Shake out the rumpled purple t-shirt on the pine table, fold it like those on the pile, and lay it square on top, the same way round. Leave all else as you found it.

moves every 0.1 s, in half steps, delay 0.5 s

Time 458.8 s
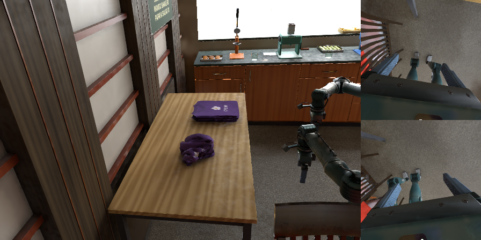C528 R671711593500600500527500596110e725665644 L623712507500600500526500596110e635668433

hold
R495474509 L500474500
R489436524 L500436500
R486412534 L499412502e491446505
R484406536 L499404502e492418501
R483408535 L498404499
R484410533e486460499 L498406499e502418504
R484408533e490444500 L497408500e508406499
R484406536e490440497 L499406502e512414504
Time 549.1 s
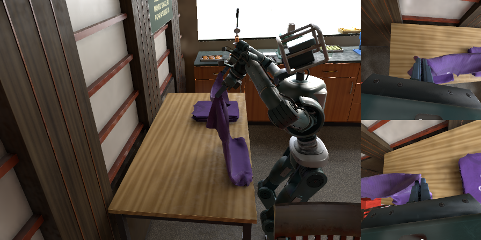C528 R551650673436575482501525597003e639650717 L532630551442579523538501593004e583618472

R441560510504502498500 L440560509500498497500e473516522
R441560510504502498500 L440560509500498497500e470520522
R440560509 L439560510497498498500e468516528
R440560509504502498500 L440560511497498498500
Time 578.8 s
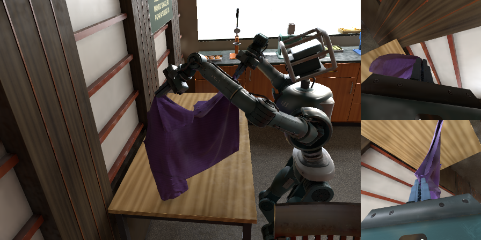C528 R562625603441580488560534428004e603619673 L470609518422561513460436565004e563612469

R466452550529486512500e507496501 L572474483521486496500
R466452550530484511500e503496500 L572474483520484498500
R466450550531486512500 L572474483521484499500
R466450550530486513500 L574474484522484497500
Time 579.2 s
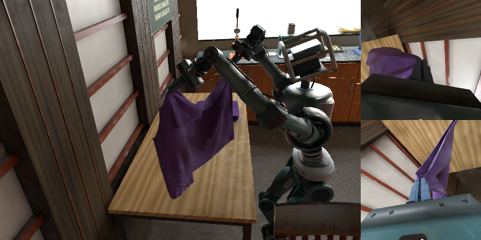C528 R555615615434575498563553444004e610616674 L485603514421560512453427549004e571611459

R469450547530486513500 L572474483522484497500
R470454545529486512500 L566476483518486499500
R481472528517492508500 L541486489511492499500
hold
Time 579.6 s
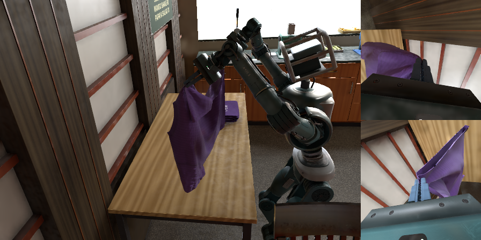C528 R548604626427569506563569465004e612614674 L501597510420559513447421531004e578610452

R500500500502500501500
hold
hold
hold
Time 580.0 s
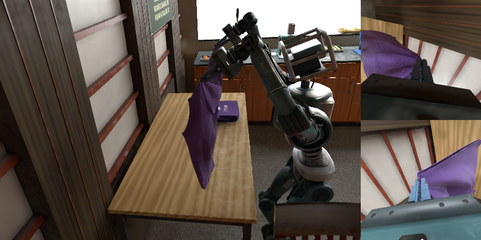C528 R541593637420559512558581488004e612613674 L517592506419557513444418511004e584610447

hold
hold
hold
hold
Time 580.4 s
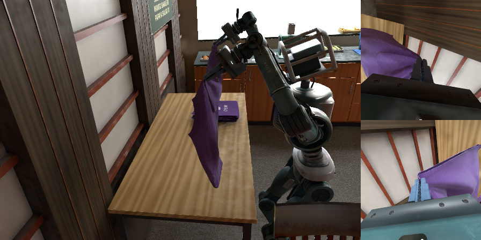C528 R540592638419558513557582491004e612613674 L519591506419557513443418509004e585610447

hold
hold
hold
hold
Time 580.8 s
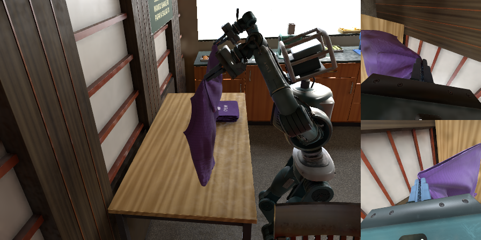C528 R540592638419558513557582491004e612613674 L519591506419557513443418509004e585610447

hold
hold
hold
hold
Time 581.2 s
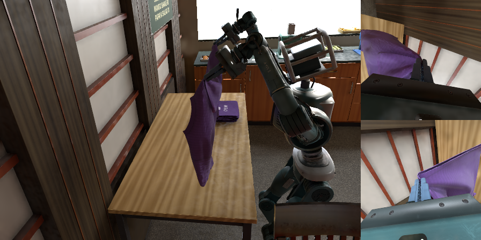C528 R540592638419558513557582491004e612613674 L519591506419557513443418509004e585610447

hold
hold
hold
hold
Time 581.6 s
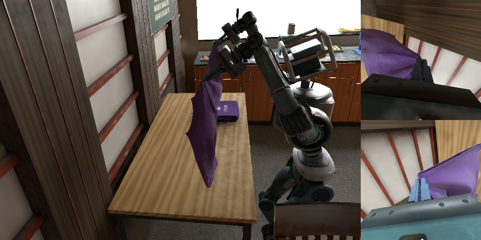C528 R540592638419558513557582491004e612613674 L519591506419557513443418509004e585610447

hold
hold
hold
hold
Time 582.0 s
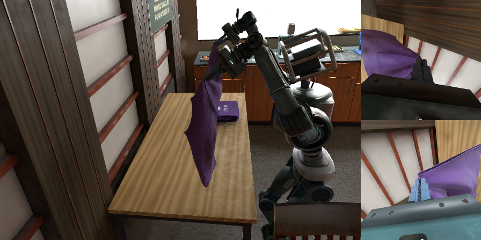C528 R540592638419558513557582491004e612613674 L519591506419557513443418509004e585610447

hold
hold
hold
hold
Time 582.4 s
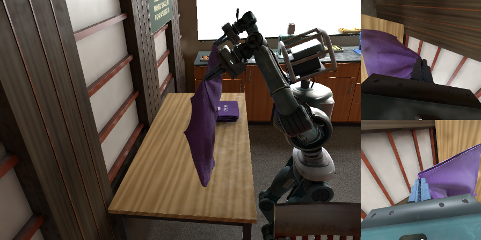C528 R540592638419558513557582491004e612613674 L519591506419557513443418509004e585610447

hold
hold
hold
hold
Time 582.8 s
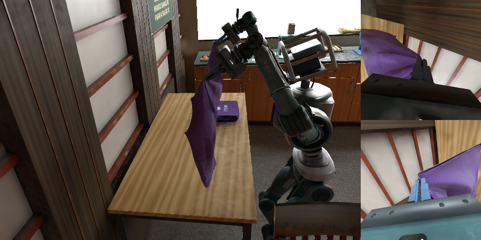C528 R540592638419558513557582491004e612613674 L519591506419557513443418509004e585610447

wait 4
R501498506 L499498494506496499500
R501498511 L499498489511492499500
R502496514 L498498486511490499500
R501496511500498500500 L497500488511490499500
R503498512 L497500488512490497500e509500495
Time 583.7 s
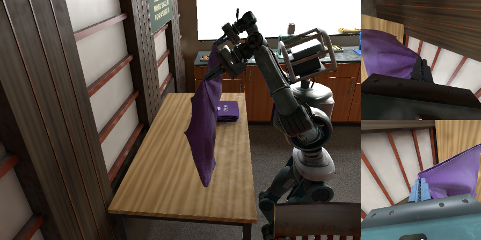C528 R540592638419558513557582491004e612613674 L519591506419557513443418509004e585610447

R502498514 L497500488512492497500
L501498493
L500500497503498500500
R500500500502500501500
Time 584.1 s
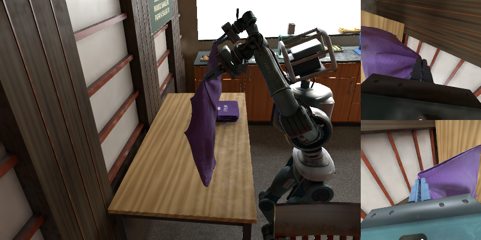C528 R540591640419558513557582491004e613614675 L519591504419557513442418501004e585611446

hold
hold
hold
hold
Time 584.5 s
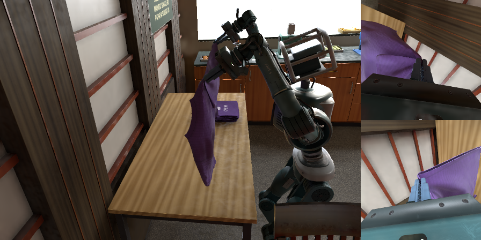C528 R541591642419558512557582491004e614615676 L518591502419558513441419492004e586611445

hold
hold
hold
hold
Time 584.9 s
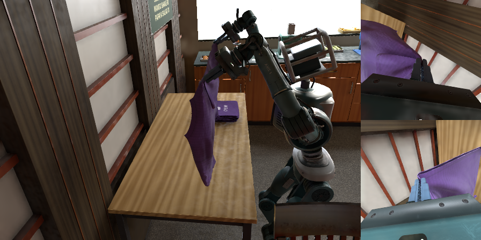C528 R541591642419557513557582492004e614615676 L518591501419558512441420491004e586611445

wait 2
R501500506 L501500496504496501500
R501500511 L500500490510492500500
R502500514 L498498486514492498500
R503500512 L498500486512492497500
R502500514 L498500486511490499500
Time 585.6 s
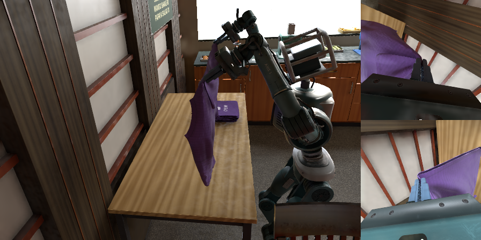C528 R540591642419557513557582492004e614615676 L518591502419558512441420491004e586611445

R502500514 L500500487511490499500
R503500510 L501500493
hold
hold
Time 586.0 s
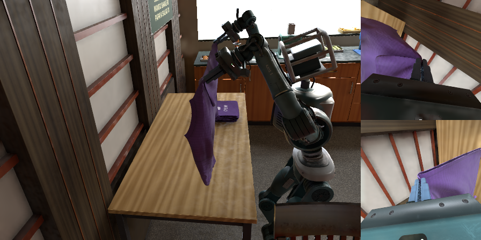C528 R541591644419557512557582492004e614616677 L518591500419557513442420484004e586612444

hold
hold
hold
hold
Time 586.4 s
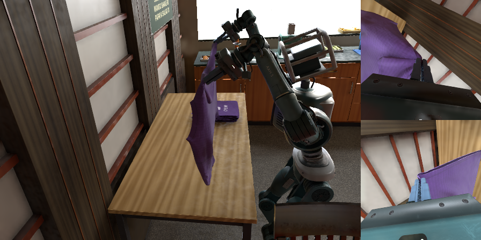C528 R541591647419557512557582492004e615617677 L518591497419557512442423475004e587613443

hold
hold
hold
hold
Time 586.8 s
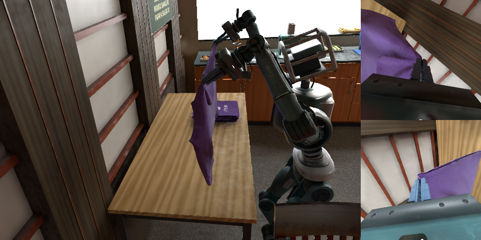C528 R541591647419557513557582492004e615617677 L518591497419557512442423475004e587613443

hold
hold
hold
hold
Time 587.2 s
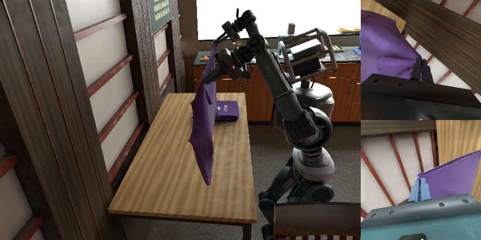C528 R541591647419557513557582492004e615617677 L518591497419557512442423475004e587613443

hold
hold
hold
hold
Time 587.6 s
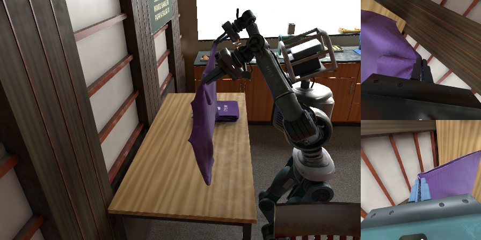C528 R541591647419557513557582492004e615617677 L518591497419557512442423475004e587613443

hold
B500499500
B498495500
B495488500
B492480500
B490474500
B489471500
B488469500
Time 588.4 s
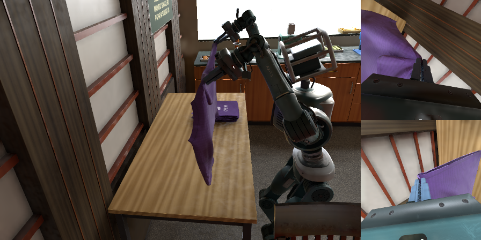C528 R541591647419557513557582492004e615617678 L518591497419557512442423475004e587613444

B488468500
B488469500
B489472500
B491477500
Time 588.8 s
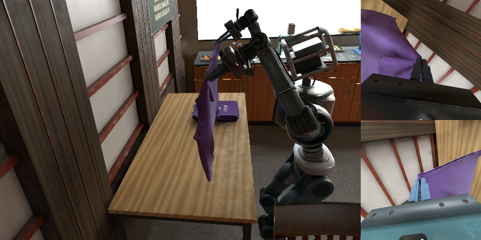C528 R546591656419557513557582492004e620617685 L523591506419557512442423475004e591613451

B494483500
B496489500
hold
hold
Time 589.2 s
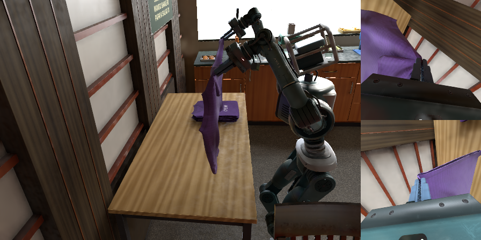C528 R554591669419557512557582492004e627617698 L531591520419557512442423475004e599613464

hold
hold
hold
hold
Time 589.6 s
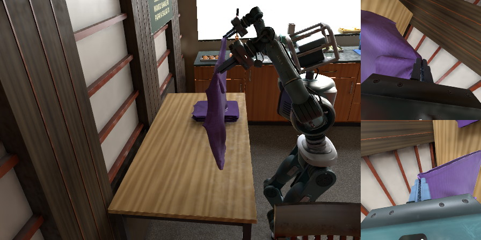C528 R558591676419557512557582492004e631617706 L534591526419557512442423475004e603613472

hold
hold
hold
hold
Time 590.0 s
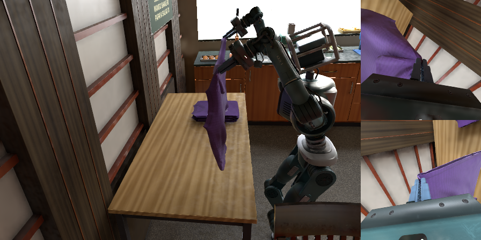C528 R557591675419557513557582492004e631617705 L534591525419557512442423475004e603613471

hold
hold
hold
hold
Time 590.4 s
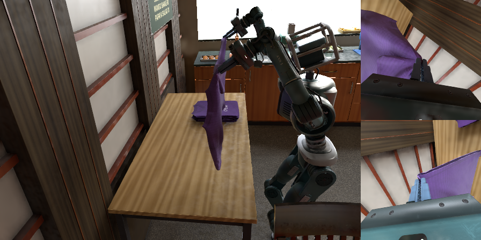C528 R557591675419557513557582492004e631617706 L534591525419557512442423475004e603613472

hold
hold
hold
hold
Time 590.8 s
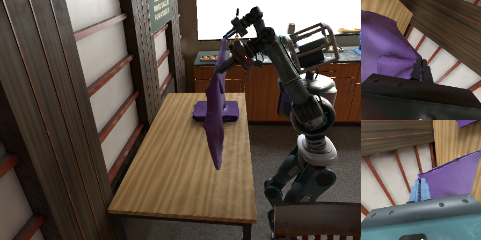C528 R557591675419557513557582492004e631617706 L534591525419557512442423475004e603613472

hold
hold
hold
hold
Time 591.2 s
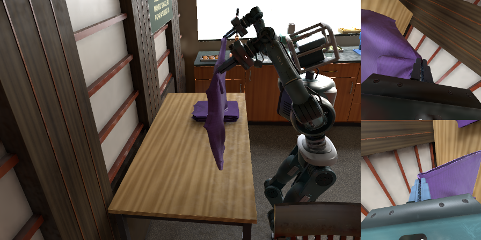C528 R557591675419557513557582492004e631617706 L534591525419557512442423475004e603613472

hold
hold
hold
R503500500 L503500500
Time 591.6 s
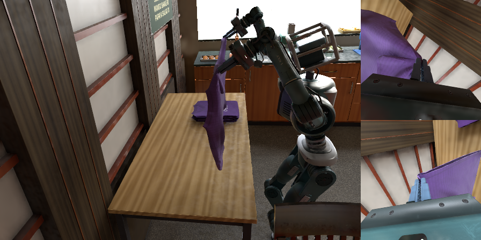C528 R557591675419557513557582492004e631617706 L534591525419557512442423475004e603613472

R521506496 L521506496
R541512497 L541512494498502499500
R549514495 L550514491
R551516494500500497500 L550514491498500499500
R548516494 L547516491498502499500
